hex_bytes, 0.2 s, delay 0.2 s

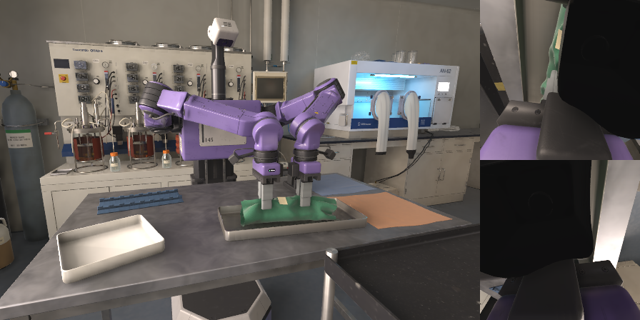R 71 268 697, 1 100 0, 24 0 -97, 12. L 184 269 721, 0 100 0, -22 0 98, 13. Base. Camera 330, 0 20 98, 100 0 0

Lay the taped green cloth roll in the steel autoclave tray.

8007FD8227FB7FB7F9EC78087F6827800800800EB2800800800
